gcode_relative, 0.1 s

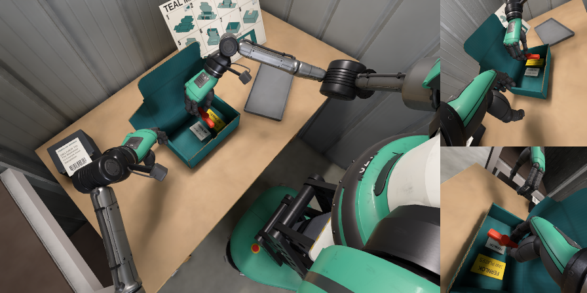R 530 -13 920, 1 7 -100, 22 97 7, 13, tips 15 31 125, 21 60 126, 3 60 126, -13 53 122, -28 55 109. L 496 184 962, -4 -14 -99, -57 82 -10, 60, tips 15 -10 124, 21 -84 125, 4 -84 125, -12 -85 122, -27 -87 109. Base. Camera 213 249 1504, 29 -32 -90, -75 -66 -1

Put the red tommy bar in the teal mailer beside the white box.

T1 G91 G1 X1.9 Y20.4 Z-5.9 A-0.3 B-0.4 C1.6 S0.0
T2 G91 G1 X0.0 Y0.0 Z0.0 A0.0 B0.0 C0.0 S60.0
